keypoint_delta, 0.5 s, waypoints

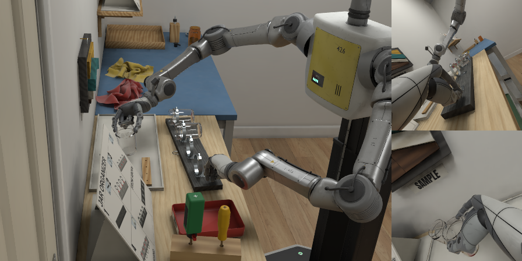R -207 833 1607, -9 47 -88, -97 16 18, 39, tips 12 12 134, 17 87 135, 7 48 68, -11 47 60. L 121 926 1456, -23 88 41, 43 47 -77, 0, tips 20 -55 131, 24 -63 136, 6 -48 132, -11 -55 131. Camera 968, 3 46 89, 100 -6 0

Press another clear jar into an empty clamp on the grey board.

R514477487521524520560544521t502532494i502470493m500500500r500499500 L500513498504501499500497506t502480489i497520492m500502499
